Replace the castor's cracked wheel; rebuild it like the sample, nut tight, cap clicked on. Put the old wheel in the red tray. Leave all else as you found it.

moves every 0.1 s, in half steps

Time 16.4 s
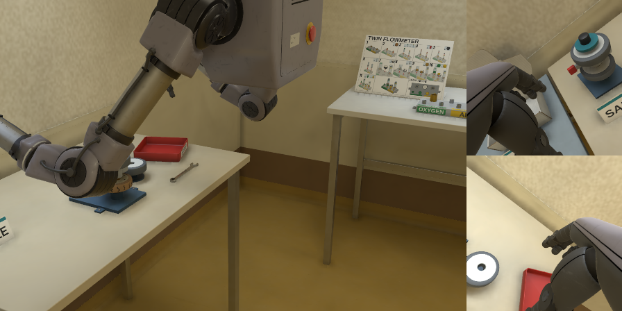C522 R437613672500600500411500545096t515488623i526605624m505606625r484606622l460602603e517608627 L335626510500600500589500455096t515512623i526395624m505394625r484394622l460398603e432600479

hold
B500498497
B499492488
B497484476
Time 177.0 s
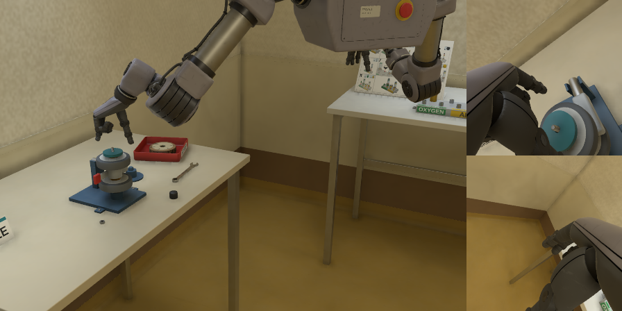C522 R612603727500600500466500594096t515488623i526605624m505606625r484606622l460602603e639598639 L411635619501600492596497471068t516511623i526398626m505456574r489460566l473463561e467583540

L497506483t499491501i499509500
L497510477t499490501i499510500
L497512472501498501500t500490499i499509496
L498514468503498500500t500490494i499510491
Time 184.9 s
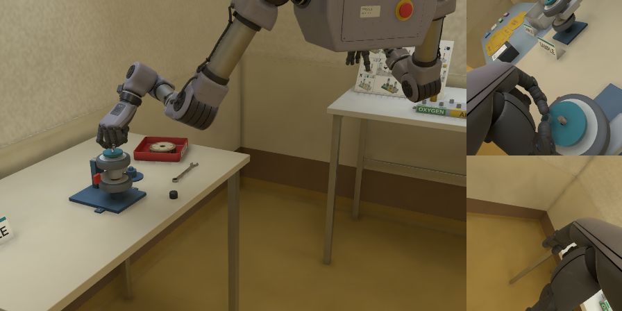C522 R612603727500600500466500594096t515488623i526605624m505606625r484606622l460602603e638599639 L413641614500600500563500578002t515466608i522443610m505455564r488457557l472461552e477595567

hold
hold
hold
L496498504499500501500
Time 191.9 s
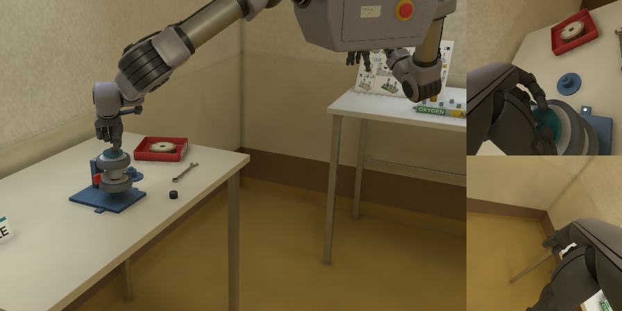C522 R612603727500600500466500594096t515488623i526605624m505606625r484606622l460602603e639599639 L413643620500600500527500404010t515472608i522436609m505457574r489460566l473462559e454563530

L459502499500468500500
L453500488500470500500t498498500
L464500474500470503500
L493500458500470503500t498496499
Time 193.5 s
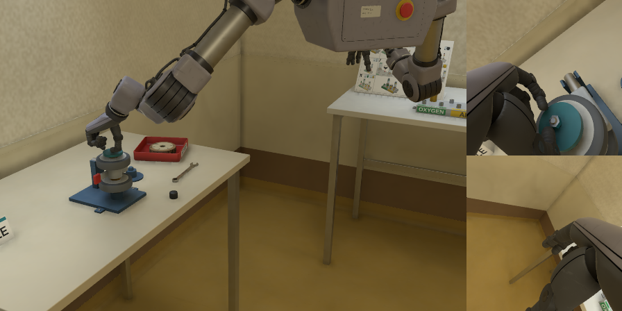C522 R611604727500600500466500594096t515488623i526605624m505606625r484606622l460602603e639598639 L406644615500600500592500462011t516472609i522436610m505457574r489460566l473462559e465578533

L539502485500470500500t499498499
L538504512500468500500
L522500535500468500500t501501500
L516498544500470500500
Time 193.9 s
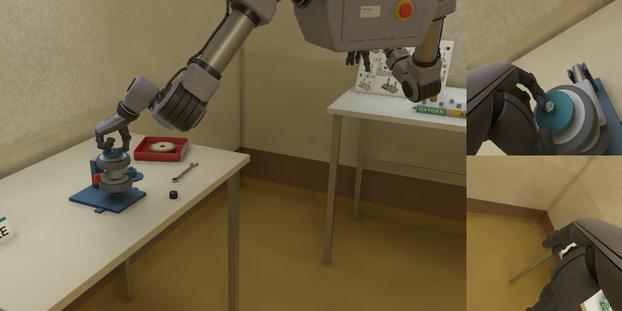C522 R611604727500600500466500594096t515488623i526605624m505606625r484606622l460602603e638598639 L412644615500600500599500484010t515471608i523434610m505457574r489460566l473462559e472586537

L501500542500472500500
L472502529499470499500
L459500502499470499500
L470498477499470501500
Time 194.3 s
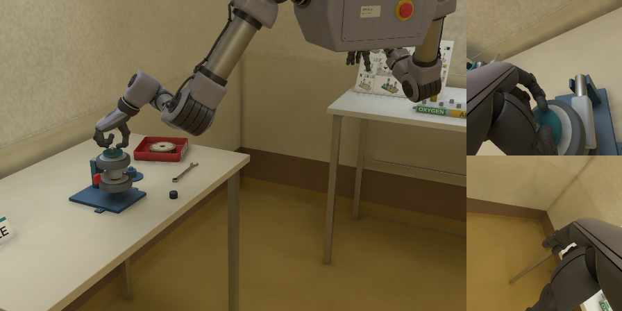C522 R612603727500600500466500594096t515488623i526605624m505606625r484606622l460602603e639598639 L408644621500600500600500505010t516472608i522436610m505457574r489460566l473462559e475592550

L492502459499468501500
L500504450499468501500t498498500
L516504454497470500500
L536504471497470500500t495495499
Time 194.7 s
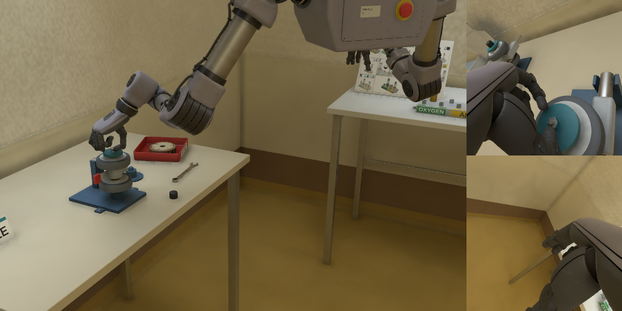C522 R612603727500600500466500594096t515488623i526605624m505606625r484606622l460602603e639598639 L409644613500600500596500527012t517473609i522436610m505457574r489460566l473462559e475592549

L538502509500470500500t498497499
L519502535500470500500t499499500
L498500542500468500500
L487498543500468500500t500501500
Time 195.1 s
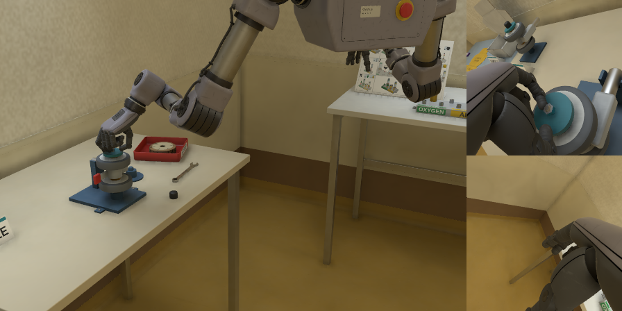C522 R611604727500600500466500594096t515488623i526605624m505606625r484606622l460602603e638598639 L413644617500600500588500548010t515470608i523435610m505457574r489460566l473462559e480597559

L482498533500470500500
L479500508500470500500
L485502481500478500500
L499502472500490500500
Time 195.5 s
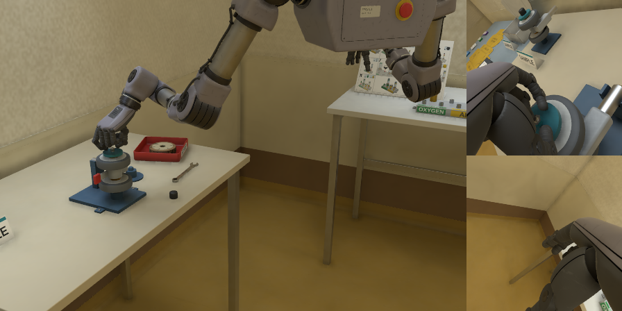C522 R611603727500600500466500594096t515488623i526605624m505606625r484606622l460602603e639598639 L409644620500600500576500565010t515471608i522436610m505457574r489460566l473462559e478596569

L508502477
hold
hold
hold
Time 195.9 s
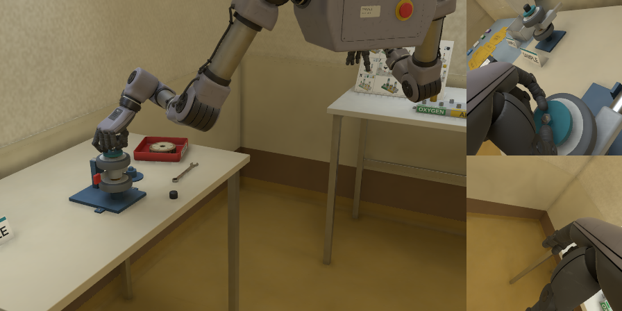C522 R612603727500600500466500594096t515488623i526605624m505606625r484606622l460602603e639598639 L410644617500600500576500565010t515471608i522436610m505457574r489460566l473462559e478596566

L500500503
L493500516
L486498529
L482498519
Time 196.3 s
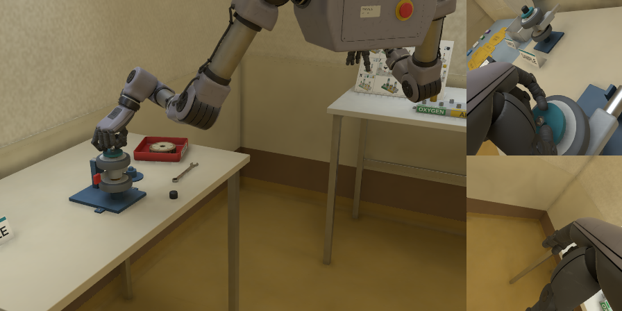C522 R612603727500600500466500594096t515488623i526605624m505606625r484606622l460602603e639598639 L409644620500600500576500565010t515471608i522436610m505457574r489460566l473462559e478596570

L482500496
L492500476
L511500469
L520500464
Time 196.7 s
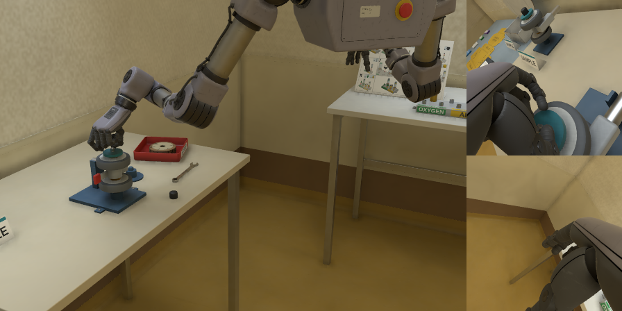C522 R611603727500600500466500594096t515488623i526605624m505606625r484606622l460602603e639598639 L407644618500600501576500565011t518472609i522436610m505457574r489460566l473462559e476595567

L525502460
L533504477t496496499
L538502509t498497499
L523500533t500499500
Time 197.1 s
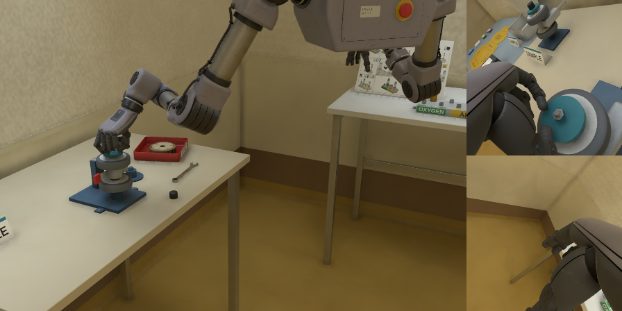C522 R611604727500600500466500594096t515488623i526605624m505606625r484606622l460602603e639598639 L414644614500600500576500565009t515471608i522436610m505457574r489460566l473462559e479597562

L498500537
L481500534
L477498539
L469500520
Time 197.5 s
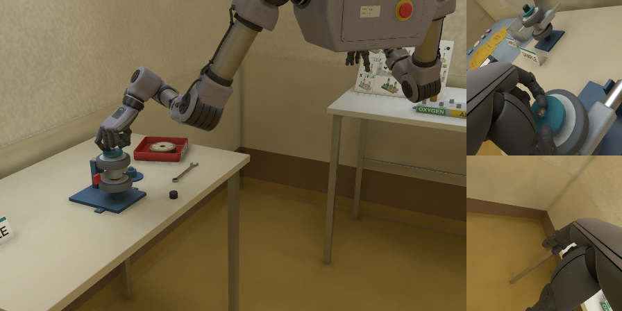C522 R611604727500600500466500594096t515488623i526605624m505606625r484606622l460602603e638599639 L412644621500600500576500565010t515471608i523434610m505457574r489460566l473462559e480597571

L462500488
L477500467
L502500463
L520502464
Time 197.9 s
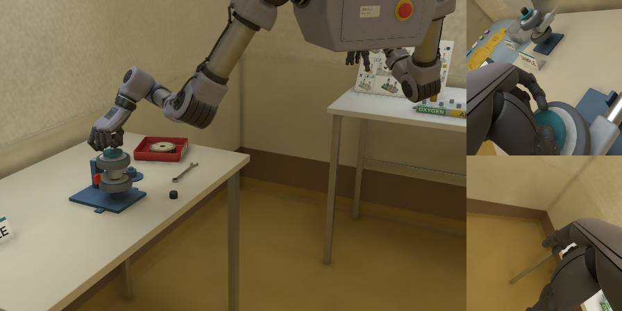C522 R611603727500600500466500594096t515488623i526605624m505606625r484606622l460602603e639598639 L407644618500600501576500565010t519472609i522436610m505457574r489460566l473462559e476595567

L525502460
L523504473
L517502502t497496499
L506500525t499499499
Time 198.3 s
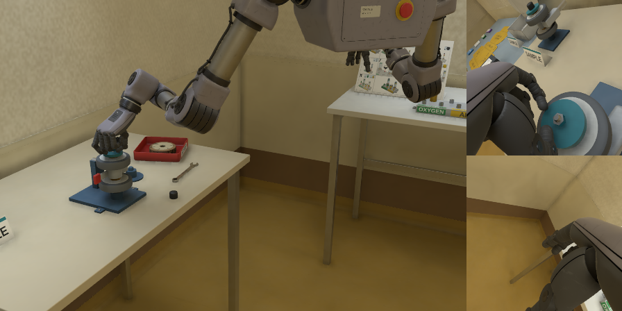C522 R611604727500600500466500594096t515488623i526605624m505606625r484606622l460602603e639598639 L412644613500600500576500565009t515471609i522436610m505457574r489460566l473462559e478596562

L496502527t501500500
L490500516t501501500
hold
hold
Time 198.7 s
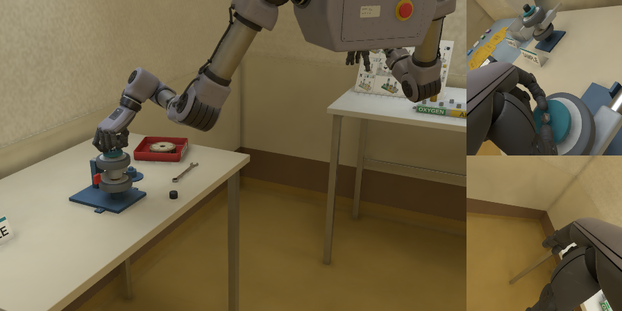C522 R611603727500600500466500594096t515488623i526605624m505606625r484606622l460602603e639598639 L411644617500600500576500565010t515471608i522436610m505457574r489460566l473462559e478596566

hold
L492500514
L484500526
L479500519
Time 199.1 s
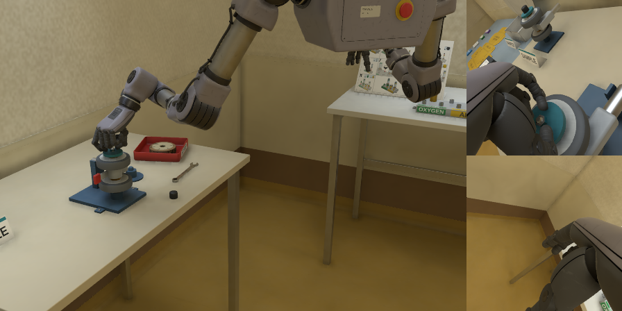C522 R612603727500600500466500594096t515488623i526605624m505606625r484606622l460602603e639598639 L409644620500600500576500565010t515471608i522436610m505457574r489460566l473462559e478596570

L480500498
L492500476
L511500469
L520502464
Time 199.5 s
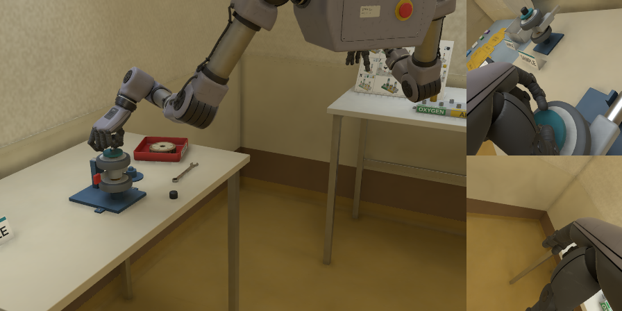C522 R611603727500600500466500594096t515488623i526605624m505606625r484606622l460602603e639598639 L408644618500600501576500565011t518472609i522436610m505457574r489460566l473462559e477595567

L523502461
L522504474t496496499
L516500504
L506500525t500499500
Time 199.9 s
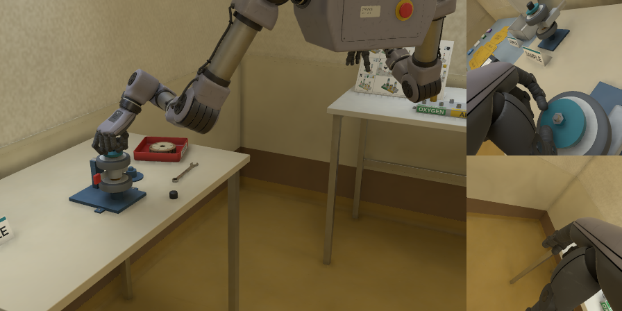C522 R611604727500600500466500594096t515488623i526605624m505606625r484606622l460602603e639598639 L412644613500600500576500565009t515471608i522436610m505457574r489460566l473462559e478596562

L495502526
L490500516
hold
hold
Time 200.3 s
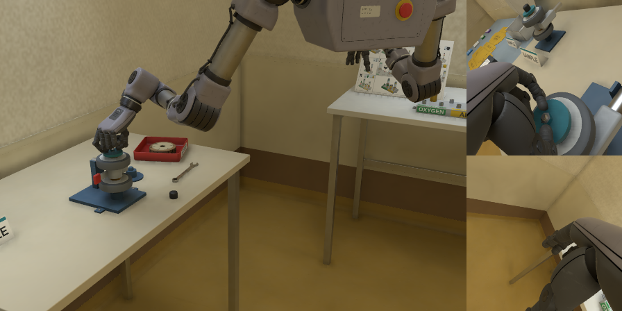C522 R612603727500600500466500594096t515488623i526605624m505606625r484606622l460602603e639598639 L411644617500600500576500565009t515471608i522436610m505457574r489460566l473462559e478596566

hold
L499500501499540499500t500497500i499503500
L497500500499576499500t500496500i499505500
L498500496500564500500t500496500
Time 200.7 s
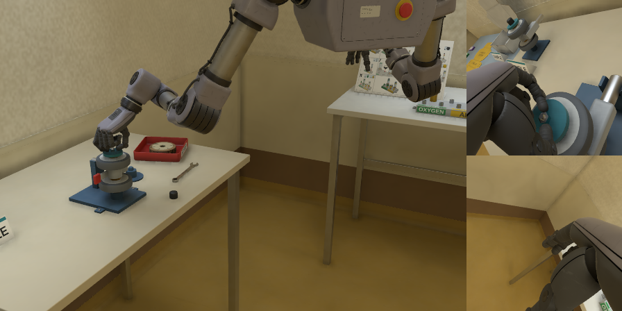C522 R612603727500600500466500594096t515488623i526605624m505606625r484606622l460602603e639598639 L411645617501600499590500544006t515469608i522439610m505457574r489460566l473462559e478596559

L500500497501530501500t500497500i499505500
L499500504500528500500t500498500i499505500
L499500501500548500500t500497500i500500499
L499500499501578499500t501500499i500502498
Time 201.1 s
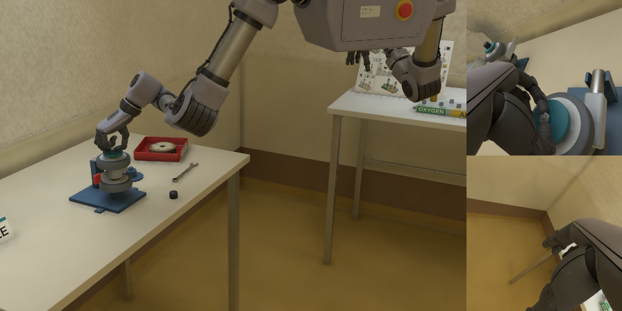C522 R611603727500600500466500594096t515488623i526605624m505606625r484606622l460602603e639598639 L410644617500600499598500518002t515466609i522442610m505457574r489460566l473462559e477594550

L497500500501602499500t501498498i500504497m500500498r500500497l500500498
L496500502500614500500t501498498i500506497m500500497
L499500504501614499500t500496498m500500497r500500497l500500497
L500498503501606499500i500505498m500500497r500500497
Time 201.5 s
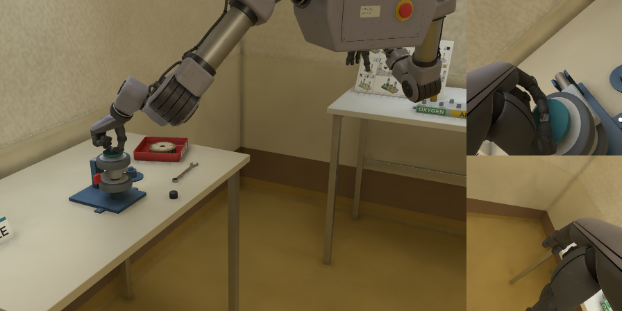C522 R611603727500600500466500594096t515488623i526605624m505606625r484606622l460602603e639598639 L410645617500600498583499445001t516466608i522443609m505457571r489460563l473462557e466579532

L500498503503600500500m500500497r500500497l500500498
L500500503501588499500m500500497r500500497l500500498
L500500500501578499500t501497499m500500497r500500497l500500498
L501498501501560499500m500500497l500499498
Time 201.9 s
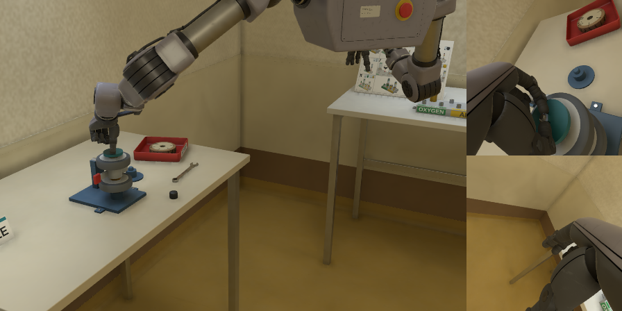C522 R612603727500600500466500594096t515488623i526605624m505606625r484606622l460602603e639598639 L410645618500600499533499405002t516466608i522443609m505457568r489460560l473462554e455564530

L500498500501532499500m500500497r500499497l500499498
Lt500496499m500500497l500499498
L497500500500500500500m500499498l500499498
Lt500498500i500503499r500498500l500499499
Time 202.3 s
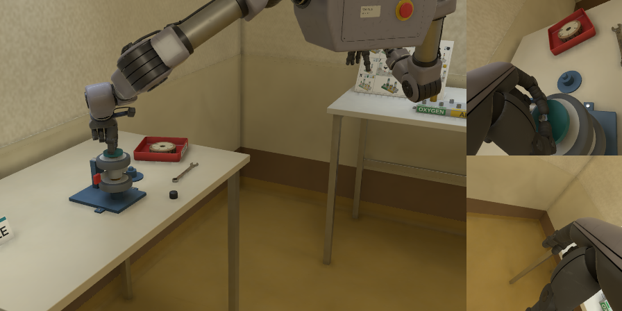C522 R612603727500600500466500594096t515488623i526605624m505606625r484606622l460602603e639598639 L410645618500600500519500402002t516466608i522443609m505456564r488459557l473461552e453562532

Lm500499502r500499501l500500501
Lt500499500i500502500m500500501r500500501l500500501
Lt500499500i500500499m500501500r500501500
L499500499t500500499i500500499l500500499
Lt500500499i500499499
Lt500501500i500499500
Lt500502500i500499500
Lt500505501i501496500
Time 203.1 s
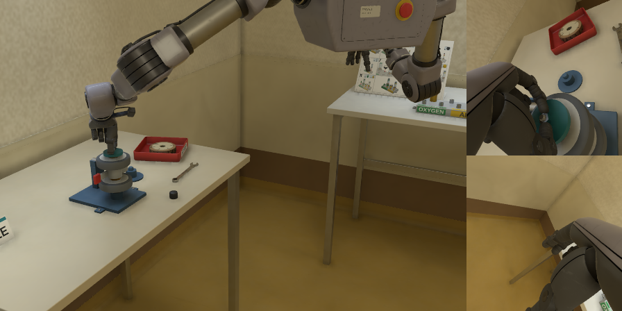C522 R612603727500600500466500594096t515488623i526605624m505606625r484606622l460602603e639598639 L410645618500600500519500402005t516469608i522441610m505456564r488459557l472461552e452562532

Lt500506500i501492500m500500504r500501504l500501504
Lt500504500m500500506r500501505
Lt499501500i500497500m500500506r500501506l500502505
L500494500m500500506r500500505l500501504
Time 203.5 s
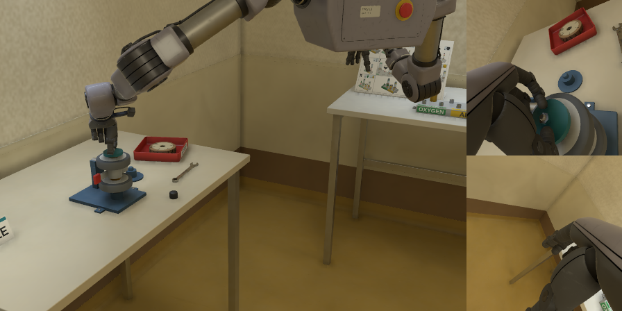C522 R612603727500600500466500594096t515488623i526605624m505606625r484606622l460602603e639598639 L410645618500600500519500402013t516473608i523434610m505457570r489460563l473463556e452562532

L500484500r500500504l500500504
L500474500m500500503
L500470500
L506474506
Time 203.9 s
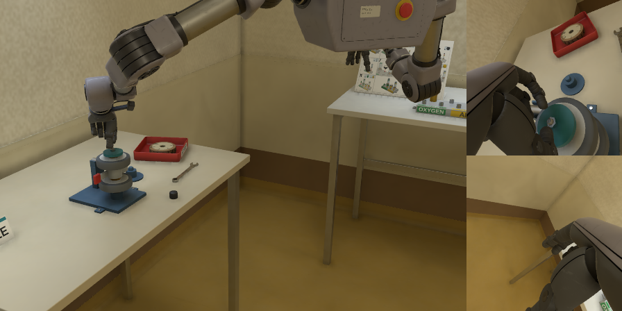C522 R612603727500600500466500594096t515488623i526605624m505606625r484606622l460602603e639598639 L410639618500600500519500402012t515473608i523434610m505457574r489460566l473462560e449555531

L514482517500498500500
L527496529500492500500
L542512543500482500500
L554526557500470500500
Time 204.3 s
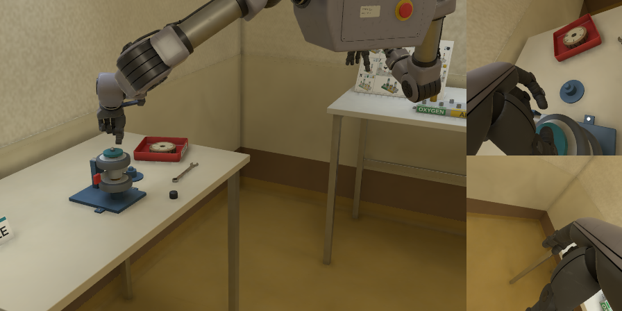C522 R611604727500600500466500594096t515488623i526605624m505606625r484606622l460602603e639598639 L416639625500600500528500404012t515473608i523434610m505457574r489460566l473462560e453562531

L562536571500456500500
L567544575500446500500
L565546574501444501500
L564548569500442503500
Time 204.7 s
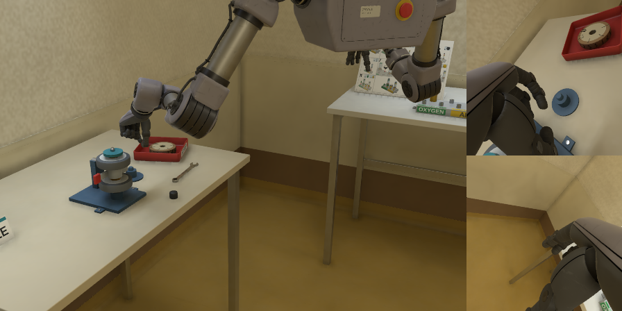C522 R612603727500600500466500594096t515488623i526605624m505606625r484606622l460602603e638599639 L429648640500600500562500421012t515473608i523434610m505457574r489460566l473462560e477592545

L561548567499440501500
L559548565500442500500
L559552565500442500500
L562556565499442501500
